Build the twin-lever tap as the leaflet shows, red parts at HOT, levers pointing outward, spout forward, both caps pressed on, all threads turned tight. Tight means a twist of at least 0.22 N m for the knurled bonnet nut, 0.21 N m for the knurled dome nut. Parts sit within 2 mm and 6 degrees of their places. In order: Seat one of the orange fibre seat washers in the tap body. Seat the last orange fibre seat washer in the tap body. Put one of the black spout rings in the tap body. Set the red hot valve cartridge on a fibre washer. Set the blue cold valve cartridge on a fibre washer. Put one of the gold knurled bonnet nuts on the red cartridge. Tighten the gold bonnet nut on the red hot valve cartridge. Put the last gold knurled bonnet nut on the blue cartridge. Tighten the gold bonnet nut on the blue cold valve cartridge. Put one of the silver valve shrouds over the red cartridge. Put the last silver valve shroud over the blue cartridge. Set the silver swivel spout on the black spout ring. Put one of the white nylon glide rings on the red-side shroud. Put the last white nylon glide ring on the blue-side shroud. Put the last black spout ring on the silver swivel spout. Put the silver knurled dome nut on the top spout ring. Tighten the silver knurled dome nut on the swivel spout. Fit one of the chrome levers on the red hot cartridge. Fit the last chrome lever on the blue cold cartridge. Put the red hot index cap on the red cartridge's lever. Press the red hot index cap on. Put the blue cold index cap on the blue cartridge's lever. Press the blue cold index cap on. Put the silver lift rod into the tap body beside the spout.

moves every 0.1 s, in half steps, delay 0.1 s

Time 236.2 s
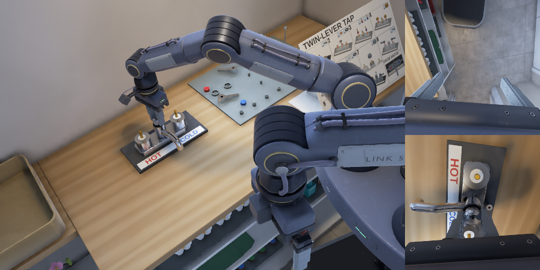C545 R432718484499600500450500586031e494627449 L512650332500600500536500407110e590587324

R503498500500612500500
R503498500500604500500
R503498500500566500500
R503498500500524500500
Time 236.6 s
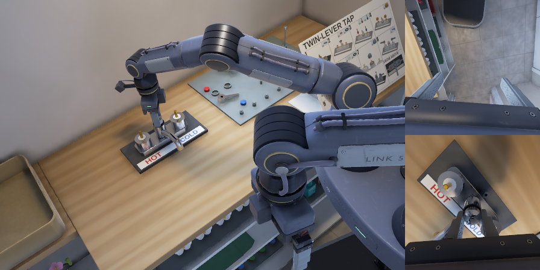C545 R432718484499600500513500599031e493629445 L512650332500600500536500407110e590587324

hold
hold
R503498500500500500510
R503498500500500500508
hold
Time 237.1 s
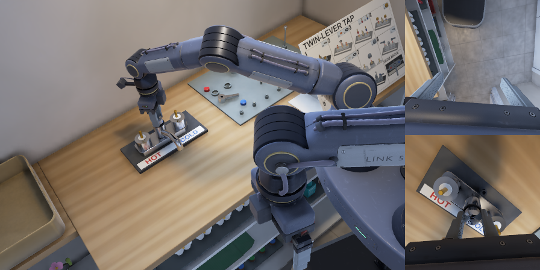C545 R432718484499600500518500598035e493629445 L512650332500600500536500407110e590587324

hold
R501498499500476500500
R501498499500432500500
R501498499500400500500
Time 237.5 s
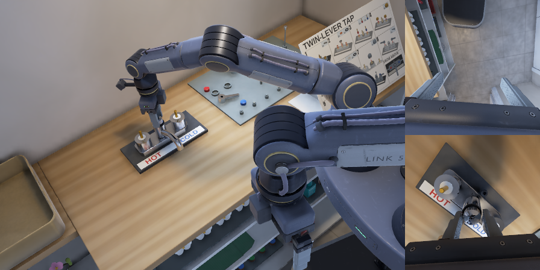C545 R432718484500600500495500600039e494629446 L512650332500600500536500407110e590587324

R503498500500392500500
R503498500500392500500
R501496499500388500500
R503498497500390500500
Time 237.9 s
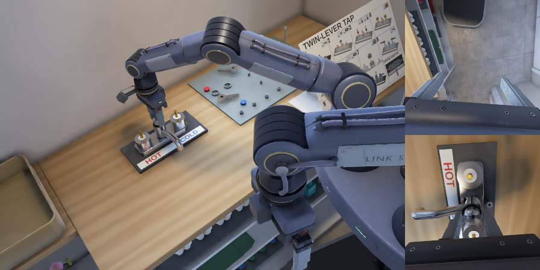C545 R432718484500600500418500557039e495627451 L512650332500600500536500407110e590587324

R504498498500390500500e505496515
R503498500500388500500
R503498500500392500500
R501496499500388500500
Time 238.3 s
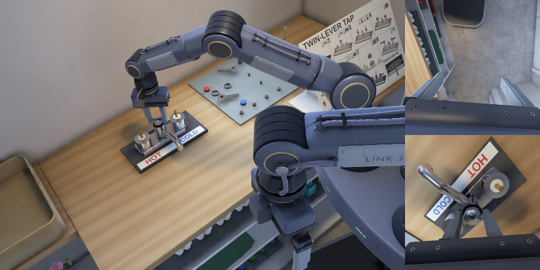C545 R432718484500600500402500478039e496626455 L512650332500600500536500407110e590587324

R504496498500390500500
R501498499500388500500
R503500500500392500500
R501498499500392500500
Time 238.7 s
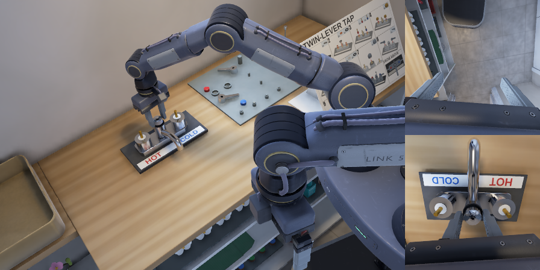C545 R432719484500600500450500414039e498625460 L512650332500600500536500407110e590587324

R503496500500390500500
R503496500499388501500
R503498500500390500500
R504498498500392500500
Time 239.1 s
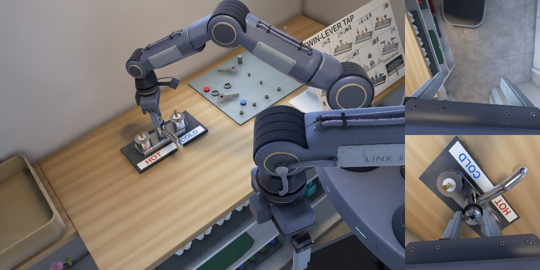C545 R432718484500600500519500402039e500625465 L512649332500600500536500407110e590587324

R503498497500388500500
R503498500501390501500
R501498499501388501500
R501496499500392500500
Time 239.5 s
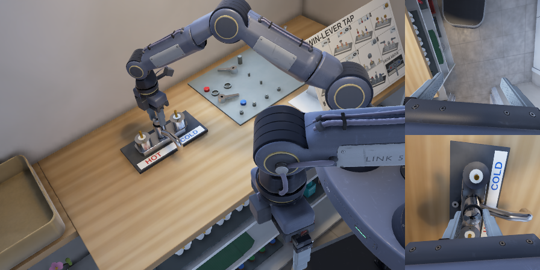C545 R432718484500600500590500457039e501625470 L512649332500600500536500407110e590587324

R501498499500388500500
R503498500500388500500
R504498498500388500500
R503496500500390500500
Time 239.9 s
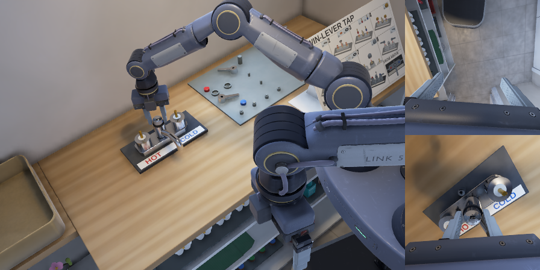C545 R432718484500600500596500527039e502626474 L512649332500600500536500407110e590587324

R503498500500390500500
R501498499500416500500
R503498497500458500500
hold
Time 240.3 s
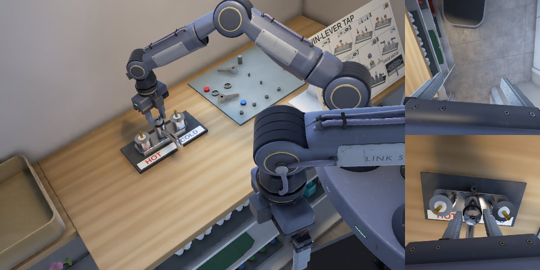C545 R432718484500600500565500576039e503628477 L512649332500600500536500407110e590587324

hold
R503498500499502501483
hold
R503498500501500501500
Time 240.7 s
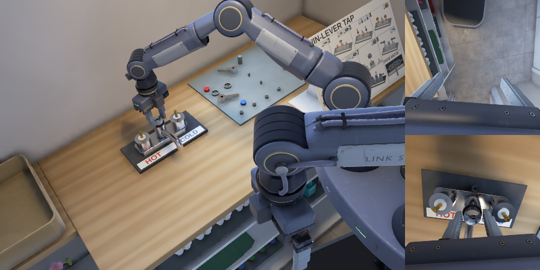C545 R432719484500600499565500576039e503627478 L512649332500600500536500407110e590587324

R501496499
hold
hold
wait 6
R503496500500546500500
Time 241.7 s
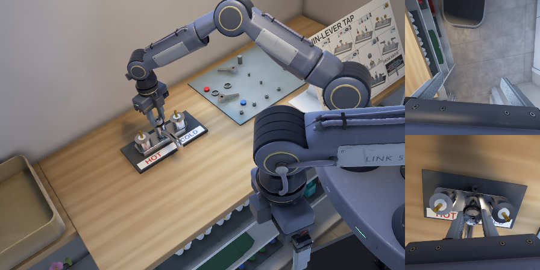C545 R432719484500600500567500574031e503627477 L512649332500600500536500407110e590587324

R503496500500592500500
R503496500500610500500
R503496500500610500500
R503496500500610500500
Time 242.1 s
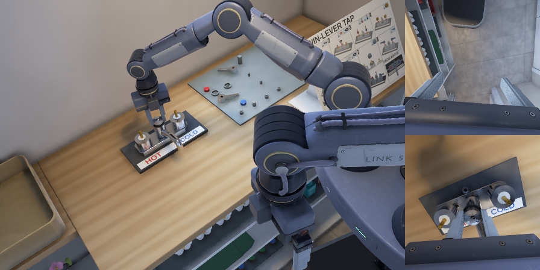C545 R432719484500600500599500513031e502626474 L512650332500600500536500407110e590587324

R503496500500610500500
R503496500500608500500
R503496500500610500500
R503496500500612500500
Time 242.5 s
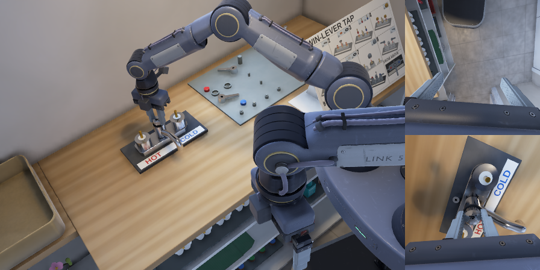C545 R432719484500600500577500437031e501625470 L512650332500600500536500407110e590587324

R503496500500612500500
R503496500500612500500e489500471
R503496500500610500500
R503496500500610500500
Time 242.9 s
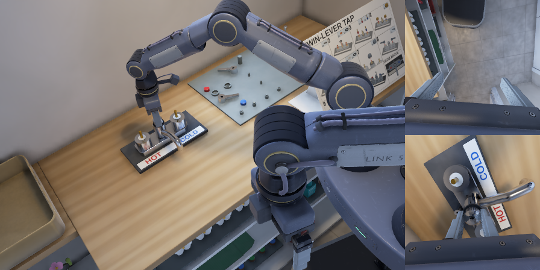C545 R432719484500600500495500400031e499624464 L512650332500600500536500407110e590587324

R503496500500610500500
R503496500500610500500
R503496500500610500500
R503496500500610500500
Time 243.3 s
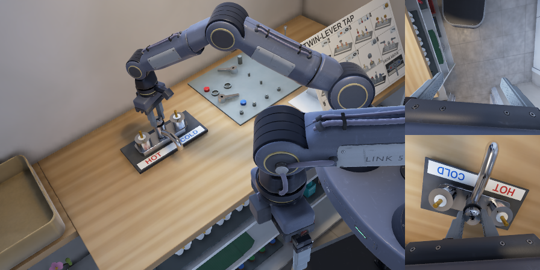C545 R432719484500600500431500428031e498625459 L512649332500600500536500407110e590587324

R503496500500610500500
R503496500500612500500
R503496500500612500500
R503496500500610500500
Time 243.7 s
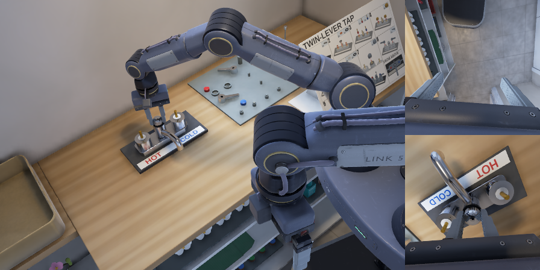C545 R432719484500600500401500511031e496626455 L512649332500600500536500407110e590587324

R503496500500612500500
R503496500500612500500
R503496500500612500500
R503496500500610500500
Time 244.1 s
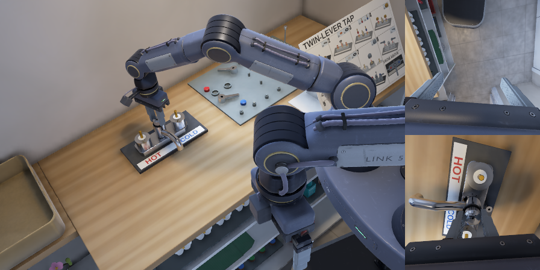C545 R432719484500600500441500581031e495627450 L512650332500600500536500407110e590587324

R503496500500610500500
R503496500500610500500
R503496500500602500500
R503496500500564500500
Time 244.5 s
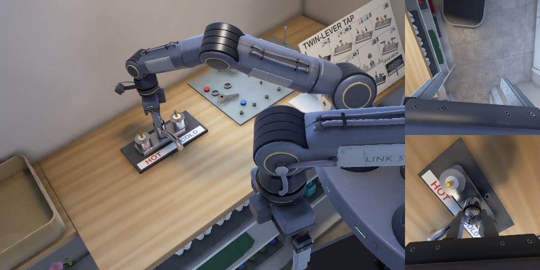C545 R432719484499600500513500599031e493629446 L512650332500600500536500407110e590587324

R503496500500524500500
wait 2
R503496500500500500510
R503496500500500500508
hold
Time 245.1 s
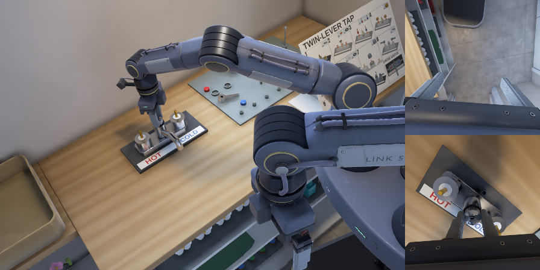C545 R432719484499600500517500598031e493629445 L512650332500600500536500407110e590587324

hold
hold
hold
R501498499500492500500
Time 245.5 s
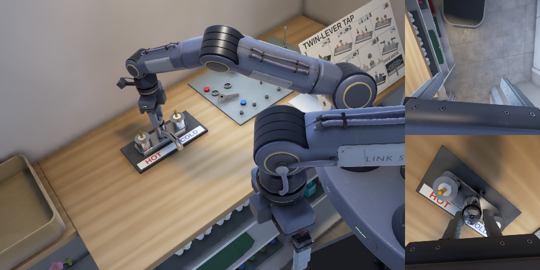C545 R432718484500600500517500598039e493629446 L512650332500600500535500407110e590587324

R501498499500454500500
R503498500500414500500e502496510
R503498500500394500500
R504498498500392500500
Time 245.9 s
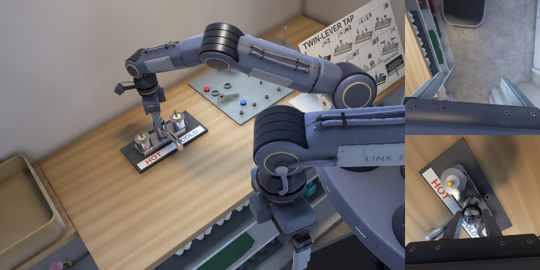C545 R432719484500600500465500594039e494628448 L512649332500600500535500407110e590587324

R503498500501390501500
R503496500501388501500
R503498500500390500500
R501498499500392500500
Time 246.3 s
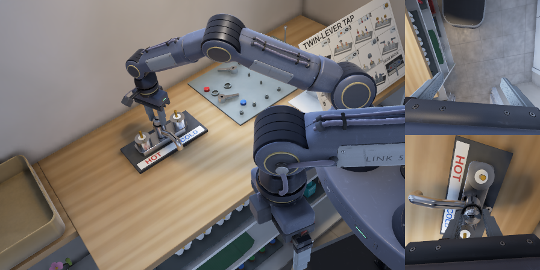C545 R432719484500600500408500539039e495626452 L512650332500600500536500407110e590587324

R501498499500388500500
R504498498500388500500
R503496500500392500500
R503496500500388500500
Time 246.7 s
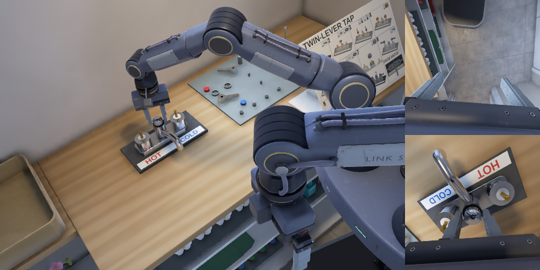C545 R432719484500600500409500459039e497625458 L512650332500600500536500407110e590587324

R501498499500388500500
R501498499500388500500
R503498500501390501500
R504498498501390501500
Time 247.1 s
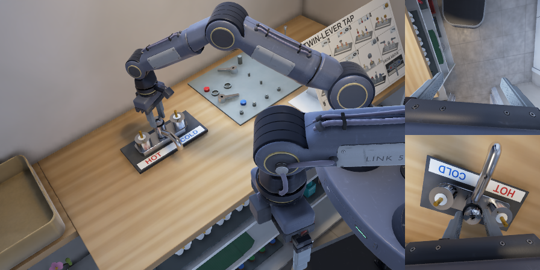C545 R432719484500600500479500402039e499624463 L512650332500600500536500407110e590587324

R504498498500392500500
R501498499500390500500
R501496499500390500500
R503496500500392500500
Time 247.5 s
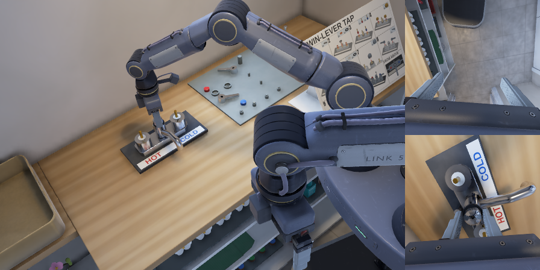C545 R432718484500600500557500418039e500625467 L512650332500600500536500407110e590587324

R503498500500388500500
R503498500500388500500
R501498499500390500500
R501498499501390501500
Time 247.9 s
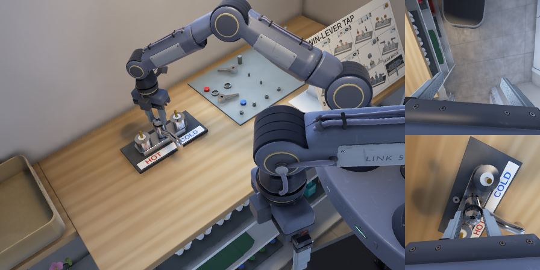C545 R432719484500600500597500476039e501626472 L512649332500600500536500407110e590587324

R504498498501390501500
R504496498500390500500
R503498500500388500500
R501498499500396500500
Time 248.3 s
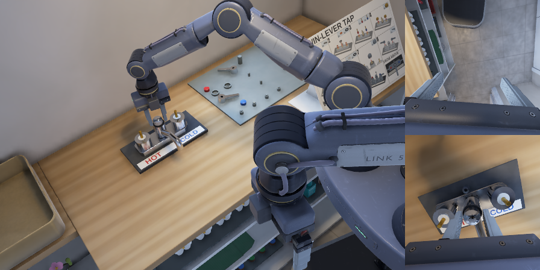C545 R432719484500600500583500555039e503627476 L512649332500600500536500407110e590587324

R501498499500436500500
R501498499500478500500
hold
R504496498500500500483
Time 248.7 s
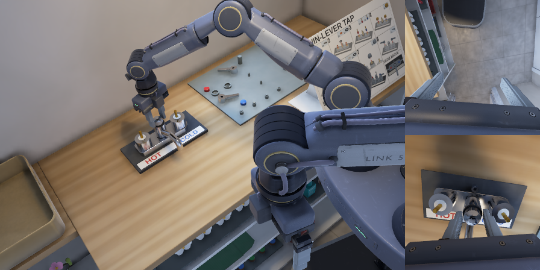C545 R432719484500600500564500577039e503628477 L512650332500600500536500407110e590587324

hold
hold
hold
hold
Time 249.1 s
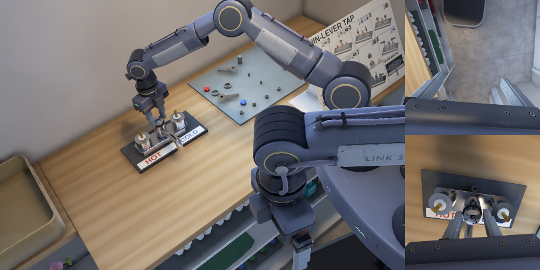C545 R432718484500600500564500577031e503627477 L512650332500600500536500407110e590587324

R503498500
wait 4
R503500500
hold
hold
R503500500500542500500
R503500500500586500500
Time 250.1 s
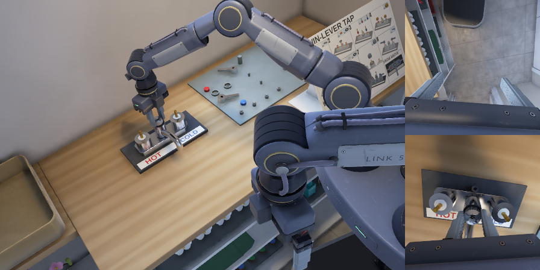C545 R432718484500600500573500568031e503627477 L512649332500600500536500407110e590587324

R503500500500602500500
R503500500500606500500
R503500500500604500500
R503500500500602500500
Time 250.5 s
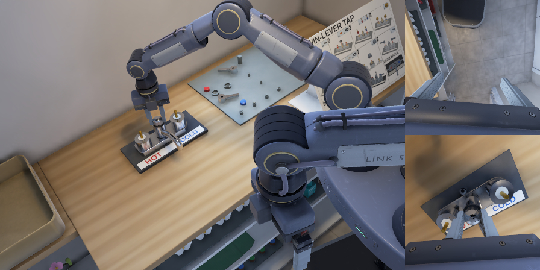C545 R432719484500600500600500499031e502626473 L512650332500600500536500407110e590587324

R503500500500604500500e491496472
R503500500500604500500
R503500500501604499500
R503500500501604499500
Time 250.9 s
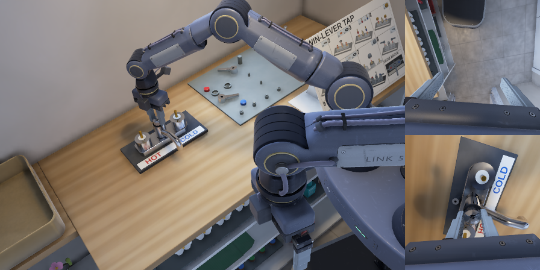C545 R432719484500600500571500429031e500625468 L512650332500600500536500407110e590587324

R503500500500602500500
R503500500500602500500
R503500500500602500500
R503500500500602500500
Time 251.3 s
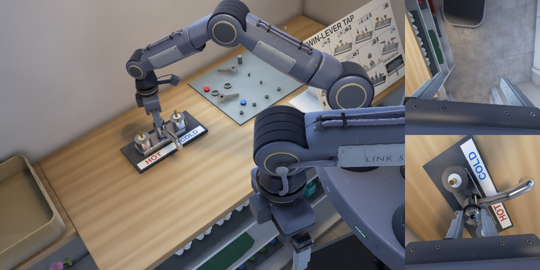C545 R432719484500600500503500400031e499625464 L512650332500600500536500407110e590587324

R503500500500604500500
R503500500500602500500
R503500500500604500500
R503500500500604500500
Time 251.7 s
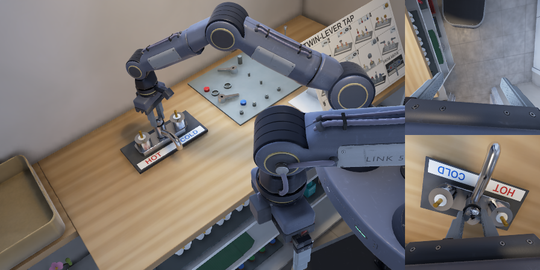C545 R432719484500600500432500426031e498625459 L512650332500600500536500407110e590587324

R503500500500604500500
R503500500500602500500
R503500500500602500500
R503500500500604500500
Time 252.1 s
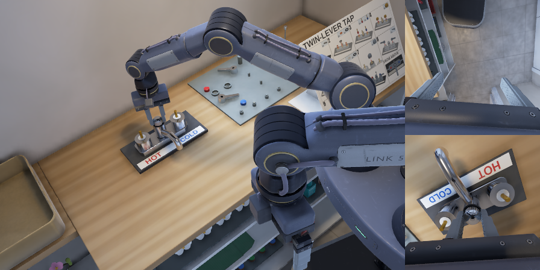C545 R432719484500600500400500503032e496626455 L512650332500600500536500407110e590587324

R503500500500606500500
R503500500499604501500
R503500500499604501500
R503498500500598500500
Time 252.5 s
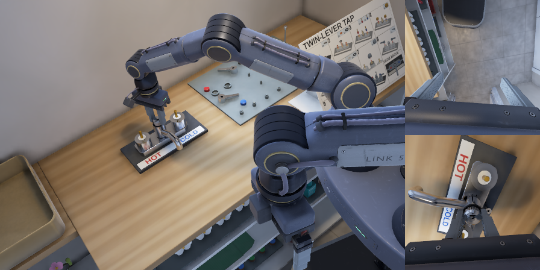C545 R432719485500600500424500564032e495627451 L512649332500600500536500407110e590587324

R500498497500562500500
R500498497500520500500
hold
hold
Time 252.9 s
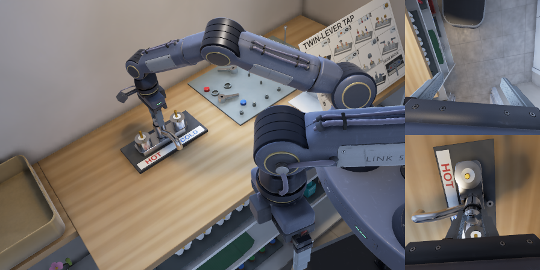C545 R432719484500600500444500583031e494628449 L512649332500600500536500407110e590587324

R501498499500502500510
R501498499500502500508
hold
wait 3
R503488500
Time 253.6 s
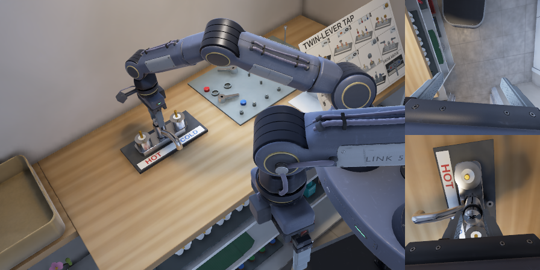C545 R432719484500600500444500583039e494628449 L512650332500600500536500407110e590587324

R503472500
R509458508501504501505
R523452525501510501500
R541458547500516500500
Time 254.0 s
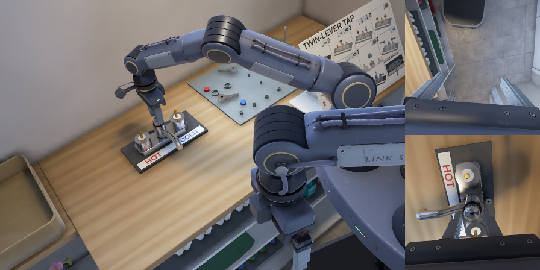C545 R434712487500600500447499585044e497623450 L512650332500600500536500407110e590587324

R557476568500520500500
R567492580500524500500
R570502586500526500500
R570508583500524500500e511496532
